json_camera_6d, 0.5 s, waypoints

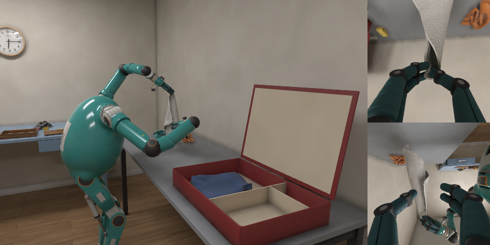R -37 24 1777, -40 10 91, -91 7 -41, 46, tips 0 -32 146, 12 31 147, -12 31 147. L -88 -219 1961, 74 59 32, -26 -18 95, 0, tips 0 6 143, 12 -6 144, -12 -7 144. Base. Camera 608, 0 -98 -18
{"right": {"position": [-0.037, 0.024, 1.777], "rotation": [0.105, 0.992, -0.064, -0.910, 0.070, -0.408], "gripper": 0.046, "thumb": [0.000, -0.032, 0.146], "index": [0.012, 0.031, 0.147], "middle": [-0.012, 0.031, 0.147]}, "left": {"position": [-0.088, -0.219, 1.961], "rotation": [-0.619, 0.785, -0.017, -0.259, -0.184, 0.948], "gripper": 0.000, "thumb": [0.000, 0.006, 0.143], "index": [0.012, -0.006, 0.144], "middle": [-0.012, -0.007, 0.144]}, "base": [0.000, 0.000, 0.000]}

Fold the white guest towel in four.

{"right": {"position": [-0.037, 0.024, 1.777], "rotation": [0.104, 0.992, -0.064, -0.910, 0.069, -0.408], "gripper": 0.046, "thumb": [0.000, -0.032, 0.146], "index": [0.012, 0.031, 0.147], "middle": [-0.012, 0.031, 0.147]}, "left": {"position": [-0.088, -0.219, 1.961], "rotation": [-0.619, 0.785, -0.017, -0.260, -0.184, 0.948], "gripper": 0.000, "thumb": [0.000, -0.013, 0.131], "index": [0.012, 0.010, 0.136], "middle": [-0.012, 0.009, 0.137]}, "base": [0.000, 0.000, 0.000]}
